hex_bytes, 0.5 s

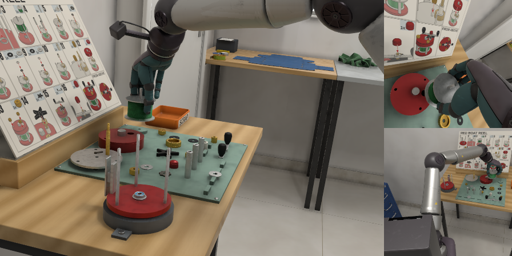R -90 250 963, 0 100 0, -41 -1 91, 48, tips 14 14 124, 21 79 126, 4 75 125, -13 71 122, -28 73 109. Base. Camera 339, 3 29 96, 100 -8 0

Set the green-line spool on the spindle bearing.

96C26363E8037EAB26A8F8078067FE80A7F37FF7FD80D7FC800800800800800800800800800
